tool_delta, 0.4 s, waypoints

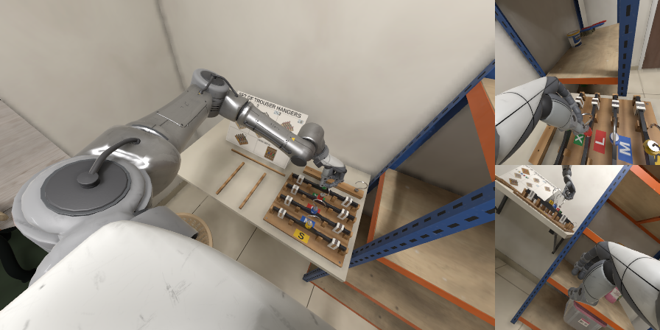R 299 781 -218, 23 87 44, 41 -50 76, 26, tips 15 30 134, 25 71 135, 6 72 136, -11 72 131. L 314 564 350, 1 96 -27, -100 0 -4, 0, tips 19 -45 123, 19 -57 124, 7 -48 68, -11 -46 60. Base. Head 33 51. Camera 1592, 0 78 63, 100 0 0

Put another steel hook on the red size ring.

R500500500500500500501t500500500 L499499502t502487494i502511494m500500500r500500500 B500500500
